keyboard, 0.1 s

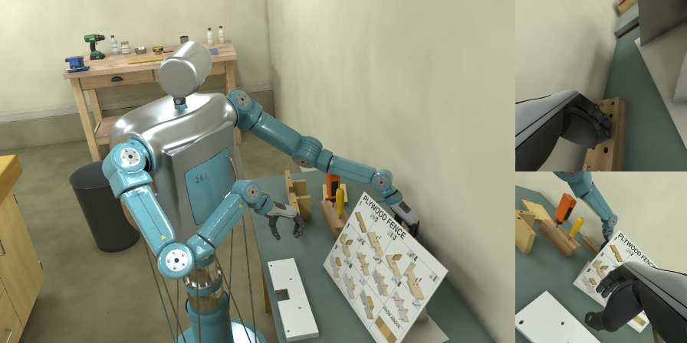R 24 858 1164, 5 100 1, 98 -5 20, 40, tips 15 19 124, 21 74 125, 4 75 126. L 438 1000 1289, 0 100 -1, -74 0 67, 0, tips 15 -39 124, 24 -54 126, 6 -49 125. Base. Camera 1055, -4 47 88, 100 8 0

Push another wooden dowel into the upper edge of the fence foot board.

L> r6
